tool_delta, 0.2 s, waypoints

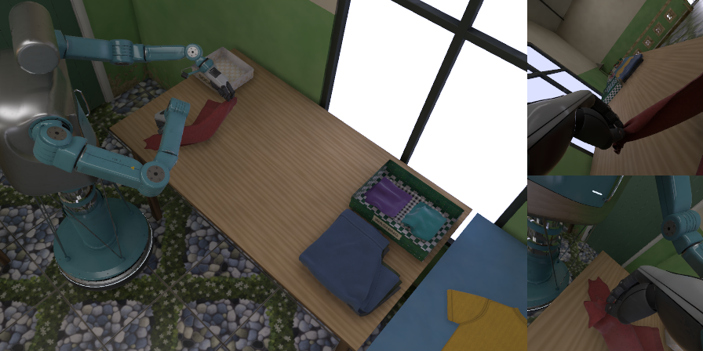R -332 1397 1177, 4 100 -4, -67 6 74, 0, tips 16 43 123, 21 56 125, 4 54 124. L -110 1397 1374, 35 93 -12, -70 34 63, 0, tips 16 -43 122, 20 -56 125, 4 -54 124. Base. Camera 1538, 2 82 58, 100 -3 0

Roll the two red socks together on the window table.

R501524526499500500500t501514494i499488495m500496498 L502531518499500501500t502486494i501511495m500502498 B500500500
